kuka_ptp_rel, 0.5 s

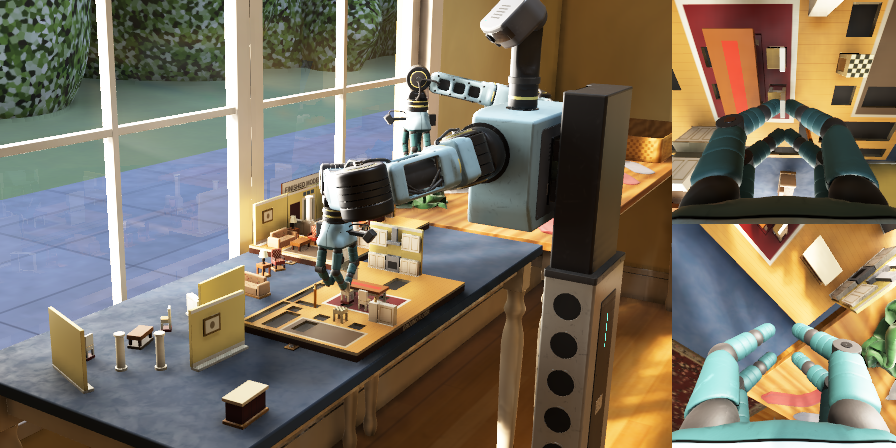R joints 94 66 -81 95 -88 102 -108, 482 -358 201, 0 0 -100, 73 -69 0, 16, tips 19 -17 131, 19 16 131, -19 16 131, -19 -17 131. L joints 68 82 -82 136 -101 82 144, 333 271 58, -1 -2 -100, 0 100 -2, 0, tips 19 6 131, 19 -9 132, -19 -5 130, -19 6 130. Torso joints 651. Base. Camera -605 1765 671, 51 -81 -27, -84 -54 1

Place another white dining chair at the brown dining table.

R: GRIP(17.0)
L: PTP_REL {A1 -0.39, A2 -0.31, A3 -0.28, A4 -0.34, A5 -0.54, A6 -0.39, A7 0.04}
